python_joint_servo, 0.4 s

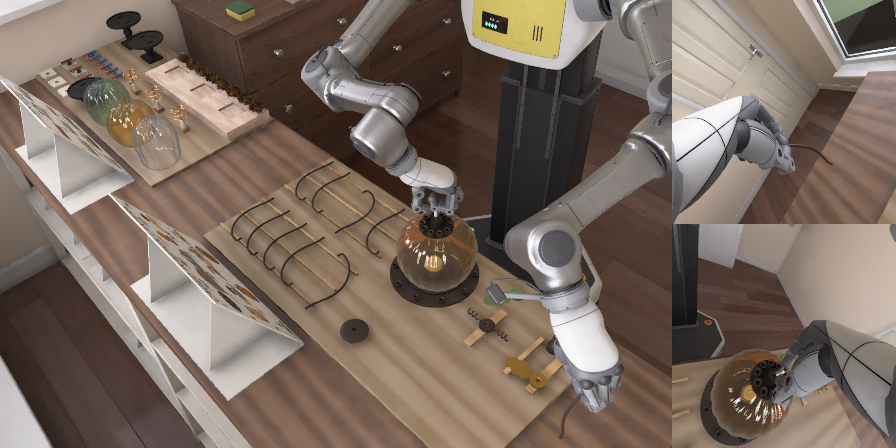R joints 61 20 -48 92 92 -87 -51, 558 77 981, 0 -1 -100, -57 82 -1, 6, tips 17 35 122, 19 67 123, 7 47 80, -11 43 72. L joints 78 52 -89 61 56 -77 86, 811 500 1032, -10 17 -98, -58 -81 -8, 0, tips 18 -43 122, 19 -59 124, 7 -47 74, -11 -38 68. Torso joints 785. Base. Camera 1386 620 1903, -51 -51 -69, -63 77 -10
right.servo_j([1.067, 0.350, -0.846, 1.607, 1.599, -1.513, -0.883])
right.gripper.move(0.006)
right.move_thumb(0.017, 0.035, 0.122)
right.move_index(0.019, 0.067, 0.123)
right.move_middle(0.007, 0.047, 0.080)
right.move_ring(-0.011, 0.043, 0.072)
left.servo_j([1.355, 0.913, -1.551, 1.068, 0.974, -1.340, 1.509])
left.gripper.move(0.000)
left.move_thumb(0.018, -0.043, 0.122)
left.move_index(0.019, -0.059, 0.124)
left.move_middle(0.007, -0.047, 0.074)
left.move_ring(-0.011, -0.038, 0.068)
torso.move(0.785)
base.move(0.000, 0.000, 0.000)

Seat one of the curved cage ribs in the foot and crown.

right.servo_j([1.064, 0.350, -0.848, 1.608, 1.596, -1.510, -0.884])
right.gripper.move(0.000)
right.move_thumb(0.018, 0.040, 0.122)
right.move_index(0.019, 0.063, 0.123)
left.move_thumb(0.019, -0.053, 0.118)
left.move_index(0.021, -0.049, 0.119)
left.move_ring(-0.011, -0.038, 0.067)
